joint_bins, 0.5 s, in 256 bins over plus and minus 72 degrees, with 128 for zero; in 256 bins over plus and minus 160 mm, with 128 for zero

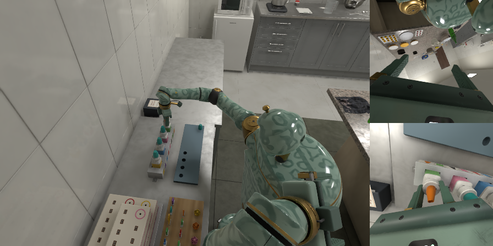R joints 86 73 -67 78 -137 120 132, 492 -543 941, 0 0 -100, -19 98 0, 38. L joints 118 4 9 83 -132 -144 32, 183 265 1436, -84 -25 -48, -5 -84 54, 110. Torso joints 257. Base. Camera 483 421 1846, -8 -72 -69, -99 11 0

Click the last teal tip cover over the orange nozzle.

130 128 128 128 127 130 127 120 128 128 128 128 128 128 128 255 128 128 128 128
